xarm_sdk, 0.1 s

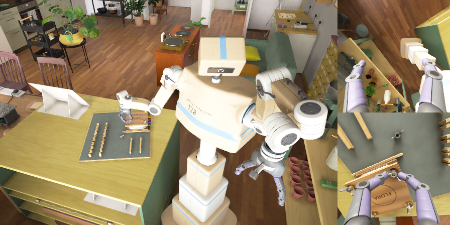R 160 -644 98, 0 0 -100, 42 -91 0, 19, tips 0 -18 146, 0 17 146. L 339 424 615, 0 0 -100, 0 -100 0, 126, tips 0 75 146, 0 -74 147. Base. Camera 816 540 1241, -53 -57 -63, -73 68 -1
right.set_servo_cartesian([159.9, -644.4, 97.9, 179.8, -0.1, 24.6])
right.set_gripper_position(126)
right.move_thumb(0.0, -18.1, 146.3)
right.move_index(0.0, 17.1, 146.3)
left.set_servo_cartesian([338.7, 423.9, 615.2, 180.0, 0.1, 0.0])
left.set_gripper_position(850)
left.move_thumb(0.0, 74.5, 146.0)
left.move_index(0.0, -74.1, 146.5)
base.move(0.0, 0.0, 0.0)

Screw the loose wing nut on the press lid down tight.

right.set_servo_cartesian([160.1, -644.9, 102.3, 179.8, -0.1, 17.6])
right.set_gripper_position(108)
right.move_thumb(0.0, -16.1, 146.3)
right.move_index(0.0, 16.3, 146.0)
left.set_servo_cartesian([339.0, 423.5, 615.2, 180.0, 0.1, 0.0])
